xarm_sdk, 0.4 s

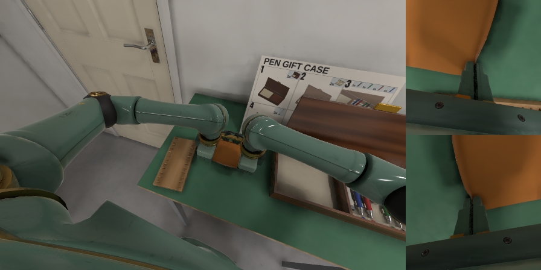R 429 -7 14, 0 1 -100, 100 5 0, 3. L 423 118 14, 0 0 -100, -100 -5 0, 2. Base. Head 23 52. Camera 157 29 508, 57 24 -79, 39 -92 0
right.set_servo_cartesian([428.9, -6.9, 14.4, 180.0, -0.7, 93.1])
right.set_gripper_position(20)
left.set_servo_cartesian([422.6, 118.0, 14.1, -179.9, 0.2, -87.1])
left.set_gripper_position(19)
base.move(0.0, 0.0, 0.0)
head.move(22.9, 52.0)

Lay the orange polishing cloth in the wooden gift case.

right.set_servo_cartesian([436.8, -5.7, 43.6, 178.9, -1.1, 93.2])
right.set_gripper_position(24)
left.set_servo_cartesian([431.8, 118.4, 43.9, -178.2, -0.3, -87.1])
left.set_gripper_position(24)
base.move(0.0, 0.1, 0.0)
